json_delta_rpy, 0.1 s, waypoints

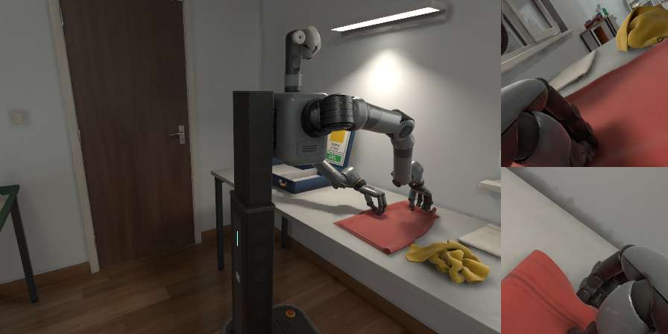R 708 -40 17, -7 -1 -100, 99 9 -8, 28, tips 17 28 122, 26 69 123, 6 76 123, -15 76 121. L 495 -25 18, 8 -39 -92, -43 82 -38, 0, tips 16 -47 121, 24 -53 124, 6 -50 124, -13 -48 121. Base. Camera -475 -986 561, 33 91 -26, 94 -34 0

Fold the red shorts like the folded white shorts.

{"right": {"position": {"x": -2.2, "y": -0.3, "z": -3.2}, "rotation": {"roll": -0.1, "pitch": 0.3, "yaw": -0.1}, "grip": 0.34, "thumb": {"thumb_x": -0.6, "thumb_y": -1.6, "thumb_z": 1.3}, "index": {"index_x": -0.2, "index_y": 0.4, "index_z": 1.0}, "middle": {"middle_x": 0.0, "middle_y": -0.2, "middle_z": 0.8}, "ring": {"ring_x": 0.1, "ring_y": -6.4, "ring_z": 0.0}}, "left": {"position": {"x": 0.8, "y": -0.1, "z": -5.1}, "rotation": {"roll": 0.5, "pitch": 0.1, "yaw": 0.1}, "thumb": {"thumb_x": 5.2, "thumb_y": -24.7, "thumb_z": -13.2}, "index": {"index_x": -1.1, "index_y": 16.8, "index_z": -7.9}, "middle": {"middle_x": 0.0, "middle_y": 8.6, "middle_z": -4.4}, "ring": {"ring_x": -0.3, "ring_y": 0.3, "ring_z": -0.1}}, "base": {"forward": -0.1, "left": 0.0, "turn_left": 0.0}}
